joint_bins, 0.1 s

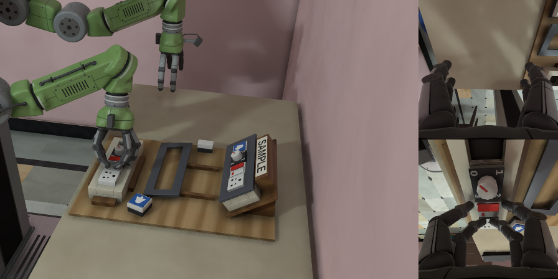R joints -26 -40 77 72 95 156 133, 371 -135 68, 0 -30 -95, 100 -1 0, 49, tips 18 -33 146, 18 32 146, -18 9 146, -18 -12 146. L joints 3 -30 95 51 112 157 -161, 455 220 149, 0 0 -100, 0 -100 0, 126, tips 18 74 147, 18 -74 147, -18 -74 147, -18 74 147. Torso joints 679. Base. Camera 677 -1062 805, -6 82 -56, 99 11 6

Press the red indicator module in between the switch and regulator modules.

128 128 129 128 128 128 128 125 128 129 128 128 127 128 128 132 128 128 125 128 128 128 128 128 128 128 128 255 128 128 128 128 128 128 128 128 128 128 128 128 128 128 128 128
